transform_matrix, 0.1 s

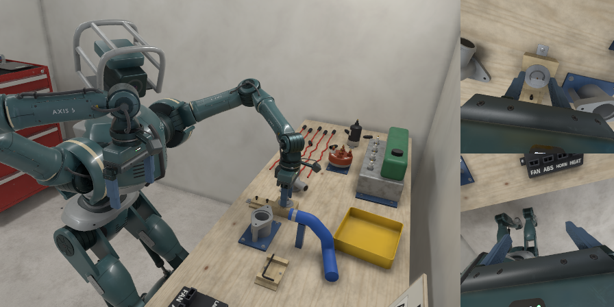R 270 -265 1060, 0 0 -100, 0 -100 0, 110. L 517 203 835, 0 1 -100, -3 -100 -1, 48. Base. Camera 735 -789 1480, -36 83 -43, 91 41 3
right matrix: 1.000 0.001 0.000 0.270 0.001 -1.000 0.000 -0.265 0.000 0.000 -1.000 1.060; gripper: 0.110
left matrix: 1.000 -0.029 0.004 0.517 -0.029 -1.000 0.007 0.203 0.003 -0.007 -1.000 0.835; gripper: 0.048
base: 0.000 0.000 0.000

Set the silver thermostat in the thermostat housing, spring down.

right matrix: 1.000 0.001 0.001 0.270 0.001 -1.000 0.000 -0.265 0.001 0.000 -1.000 1.060
left gripper: 0.008
